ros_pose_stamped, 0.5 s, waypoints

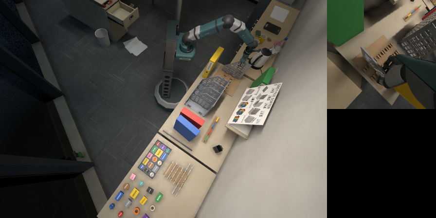R 663 -3 1036, 26 54 -80, -34 -72 -60, 15, tips 17 46 122, 23 75 99, 4 76 105. Base. Camera -101 -1117 2286, -1 37 -93, 100 9 3
pose: {position: {x: 0.6630, y: -0.0032, z: 1.0357}, orientation: {x: -0.925, y: 0.208, z: -0.069, w: 0.309}}
gripper: {position: 0.0146}
thumb: {thumb_x: 0.0167, thumb_y: 0.0458, thumb_z: 0.1222}
index: {index_x: 0.0231, index_y: 0.0747, index_z: 0.0987}
middle: {middle_x: 0.0043, middle_y: 0.0762, middle_z: 0.1051}
base: {forward: 0.0000, left: 0.0000, turn_left: 0.000}

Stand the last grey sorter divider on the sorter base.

gripper: {position: 0.0000}
thumb: {thumb_x: 0.0204, thumb_y: 0.0635, thumb_z: 0.1128}
index: {index_x: 0.0231, index_y: 0.0753, index_z: 0.0987}
middle: {middle_x: 0.0043, middle_y: 0.0768, middle_z: 0.1051}
